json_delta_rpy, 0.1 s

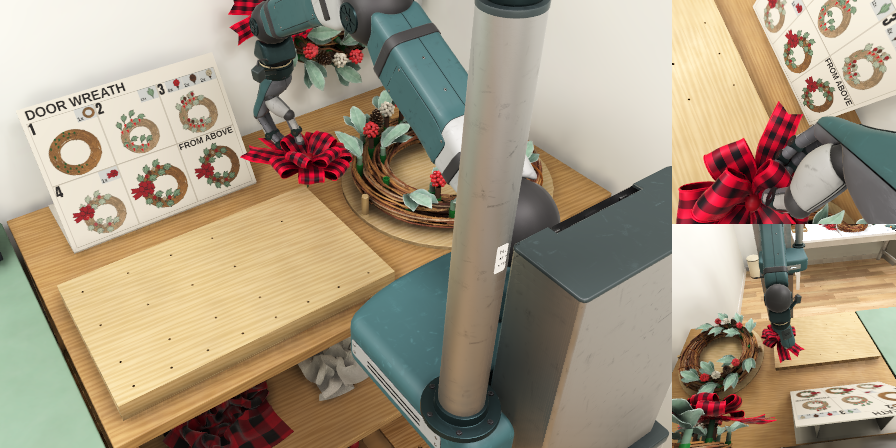R 647 -9 163, -55 -23 -80, 74 30 -60, 17, tips 15 24 124, 24 57 125, 6 57 126. Base. Camera -412 541 940, 66 -40 -64, -54 -84 -3

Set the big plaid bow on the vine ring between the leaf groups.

{"arm": {"position": {"x": -9.5, "y": -21.2, "z": 0.0}, "rotation": {"roll": 0.0, "pitch": -0.2, "yaw": 9.9}, "grip": 0.03}}
